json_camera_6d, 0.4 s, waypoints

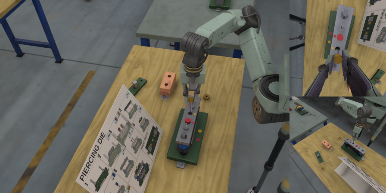R 176 3 1101, 7 68 73, -99 -4 13, 20. Base. Camera 1048, -8 -68 -73
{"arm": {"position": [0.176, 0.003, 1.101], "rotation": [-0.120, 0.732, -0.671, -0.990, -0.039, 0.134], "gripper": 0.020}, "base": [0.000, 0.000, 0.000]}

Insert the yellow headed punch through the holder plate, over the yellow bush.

{"arm": {"position": [0.178, 0.017, 1.116], "rotation": [-0.122, 0.731, -0.671, -0.989, -0.035, 0.141], "gripper": 0.000}, "base": [0.000, 0.000, 0.000]}
